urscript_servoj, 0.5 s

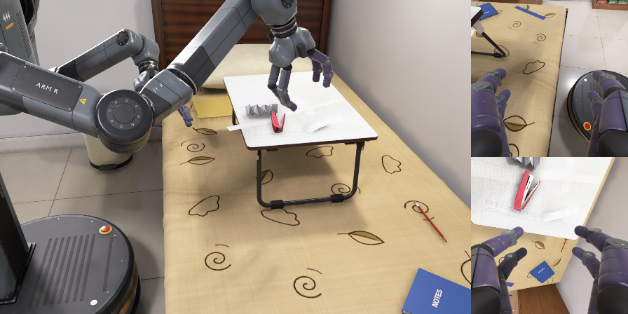R joints 63 16 -45 80 43 -96 21, 825 -84 886, 38 12 -92, 86 32 39, 91, tips 23 -55 176, 22 55 176, -22 54 176, -22 -55 176. L joints -19 21 0 141 64 -90 37, 436 93 725, 14 -74 -66, -99 -14 -4, 151, tips 22 88 176, 22 -88 176, -22 -88 176, -22 88 176. Torso joints 473. Camera 491 -1050 1321, 13 83 -54, 99 -16 0
servoj([1.0919, 0.2839, -0.7816, 1.3917, 0.7548, -1.6715, 0.3612]) # right
rq_move(102) # right
set_thumb([0.023, -0.055, 0.176]) # right
set_index([0.022, 0.055, 0.176]) # right
set_middle([-0.022, 0.054, 0.176]) # right
set_ring([-0.022, -0.055, 0.176]) # right
servoj([-0.3307, 0.3657, -0.0077, 2.4617, 1.1089, -1.5663, 0.6435]) # left
rq_move(0) # left
set_thumb([0.022, 0.088, 0.176]) # left
set_index([0.022, -0.088, 0.176]) # left
set_middle([-0.022, -0.088, 0.176]) # left
set_ring([-0.022, 0.088, 0.176]) # left
set_torso([0.473])

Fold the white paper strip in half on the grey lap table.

servoj([1.1202, 0.3144, -0.7381, 1.5385, 0.8038, -1.8775, 0.4225]) # right
rq_move(103) # right
set_thumb([0.023, -0.054, 0.175]) # right
set_index([0.022, 0.055, 0.175]) # right
set_middle([-0.022, 0.055, 0.176]) # right
set_ring([-0.022, -0.056, 0.176]) # right
servoj([-0.3304, 0.3655, -0.0083, 2.4598, 1.1085, -1.5657, 0.6426]) # left
